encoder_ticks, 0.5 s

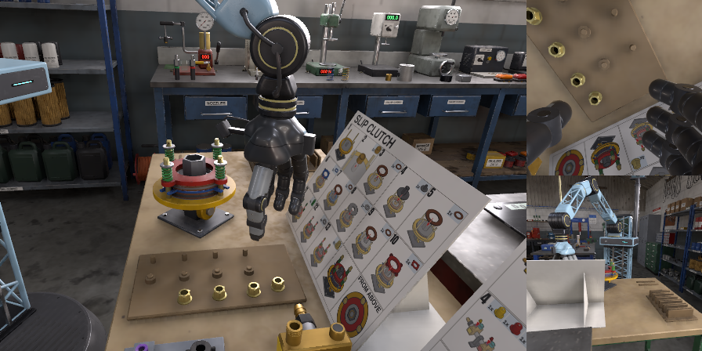R joints 9 53 13 79 -13 50 -76, 853 -16 981, -1 1 -100, 11 99 1, 77, tips 0 -56 176, 30 43 178, 0 44 179, -30 43 178. Torso joints 622. Base. Camera 991 -570 1308, -24 88 -41, 96 28 4
2151,2654,2194,2944,1903,2619,1179,77,0,-56,176,30,43,178,0,44,179,-30,43,178,622,0,0,2048

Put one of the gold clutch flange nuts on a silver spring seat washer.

2195,2748,2235,2861,1835,2613,958,65,0,-47,176,30,40,178,0,41,178,-30,40,178,622,0,0,2048
